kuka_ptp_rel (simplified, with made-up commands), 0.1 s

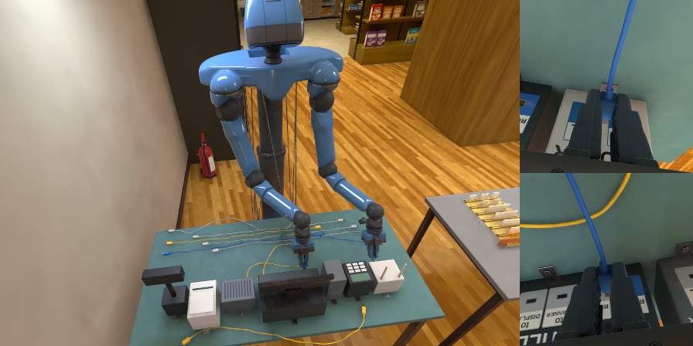R joints -35 19 71 -13 -72 37, 550 50 70, 38 0 -93, 0 100 0, 14. L joints 23 11 83 9 -73 -24, 552 381 70, 37 0 -93, 1 100 0, 14. Torso joints 802. Base. Camera 1206 -175 1195, -76 6 -64, 11 99 -5

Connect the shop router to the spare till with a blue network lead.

R: PTP_REL {A1 -0.02, A2 1.45, A3 -3.39, A4 -0.18, A5 1.89, A6 0.52}
R: GRIP(0.3)
L: PTP_REL {A1 -0.72, A2 0.60, A3 -2.00, A4 -0.20, A5 1.50, A6 0.54}
L: GRIP(0.3)
